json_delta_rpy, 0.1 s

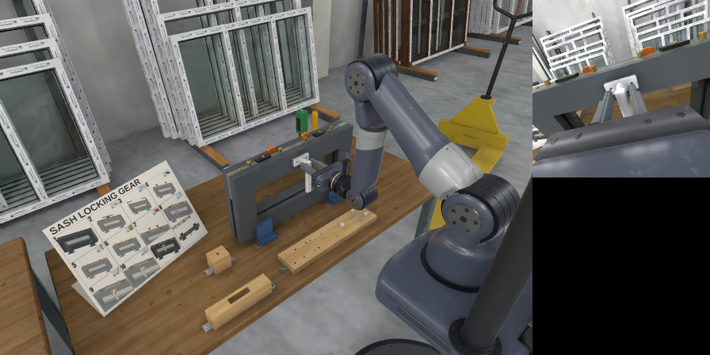R 578 2 995, 100 1 -1, 1 -100 1, 30. Base. Camera -145 659 1629, 68 -46 -57, -59 -81 -6

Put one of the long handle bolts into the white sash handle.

{"arm": {"position": {"x": -6.2, "y": -0.4, "z": -0.3}}}
